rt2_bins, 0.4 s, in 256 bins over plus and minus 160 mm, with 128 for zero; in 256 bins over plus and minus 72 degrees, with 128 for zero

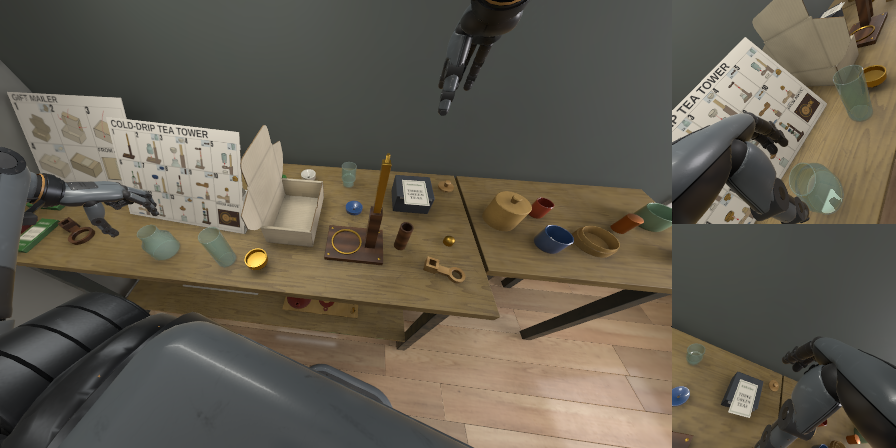R 607 3 1189, 0 0 -100, 100 0 0, 96, tips 17 -13 122, 29 106 124, 6 107 125, -18 107 121. L 266 637 925, 0 1 -100, -96 28 0, 75, tips 17 -1 123, 28 -93 125, 6 -93 125, -13 -40 67. Base. Head 22 51. Camera 121 28 1359, 58 23 -78, 37 -93 0

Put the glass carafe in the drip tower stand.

0 128 128 128 128 128 128 0 128 128 128 128 128 128 128 128 128 128 128 128 130 128 103 127 127 128 82 128 123 128 128 131 128 128 132 128 128 128 128 128 128 128 128 128
